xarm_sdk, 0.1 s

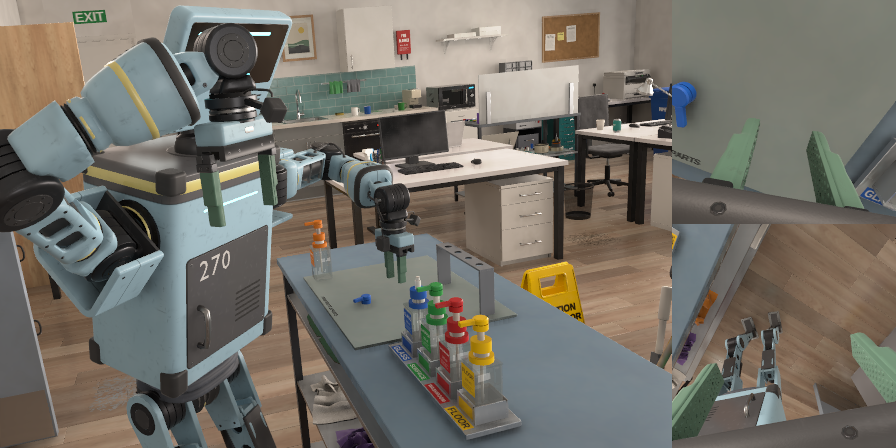R 361 -269 1335, 0 0 -100, 0 -100 0, 110. L 254 449 968, -1 -1 -100, 85 -52 0, 42. Base. Camera 886 -922 1515, -49 84 -25, 87 48 -9
right.set_servo_cartesian([360.9, -268.7, 1334.9, -179.9, -0.2, -0.1])
right.set_gripper_position(850)
left.set_servo_cartesian([254.0, 449.3, 968.0, 180.0, 0.6, 58.5])
left.set_gripper_position(325)
base.move(0.0, 0.0, 0.0)

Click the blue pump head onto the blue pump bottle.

right.set_servo_cartesian([361.0, -268.8, 1334.7, -180.0, -0.1, -0.1])
left.set_servo_cartesian([208.7, 468.0, 947.5, 180.3, 0.7, 60.5])
